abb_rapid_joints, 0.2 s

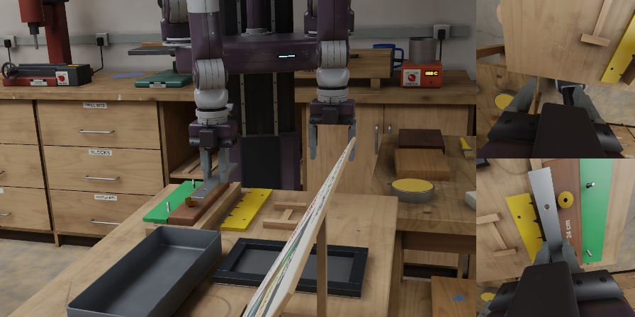R joints -12 43 37 85 0 15 28, 426 -108 82, 0 0 -100, -27 -96 0, 27. L joints -6 36 34 106 4 3 -13, 366 155 105, 0 0 -100, -27 -96 0, 75. Torso joints 886. Base. Camera 1640 -26 478, -96 -3 -28, -1 100 -5
T_ROB_R: MoveAbsJ [-12.5,42.8,37.2,85.0,-0.1,15.2,28.1], vmax, fine, tool0;
T_ROB_R: g_MoveTo 27.2;
T_ROB_L: MoveAbsJ [-6.2,36.0,34.4,106.2,3.6,3.4,-13.3], vmax, fine, tool0;
T_ROB_L: g_MoveTo 75.2;
Set_torso [885.7];
Set_base [0.0,0.0,0.0];

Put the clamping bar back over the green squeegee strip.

T_ROB_R: MoveAbsJ [-4.4,41.6,38.5,87.0,-0.5,13.0,20.9], vmax, fine, tool0;
T_ROB_R: g_MoveTo 18.0;
T_ROB_L: MoveAbsJ [-6.2,36.0,34.4,106.2,3.6,3.3,-13.3], vmax, fine, tool0;
Set_base [-0.1,0.0,0.0];
